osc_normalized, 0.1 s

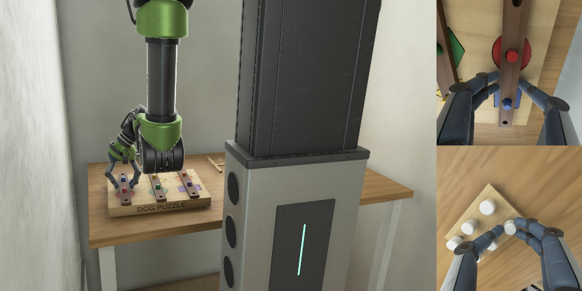R 501 -521 49, 0 0 -100, -61 -80 0, 17, tips 0 -17 145, 12 17 146, -12 17 147. L 471 296 56, 1 0 -100, 2 100 0, 31, tips 0 24 146, 12 -24 147, -12 -24 147. Base. Camera -674 340 563, 90 -30 -31, -30 -95 4

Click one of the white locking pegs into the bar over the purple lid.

[-0.002, -0.001, 0.003, 0.000, 0.000, 0.000, 1.00, 0.000, -0.008, 0.001, 0.000, 0.009, 0.001, 0.000, 0.000, 0.000, -0.002, 0.005, 0.050, 0.000, 0.000, 0.000, 0.39, 0.000, 0.007, -0.001, 0.000, 0.000, 0.000, 0.000, 0.000, 0.000, 0.000, 0.000, 0.000]
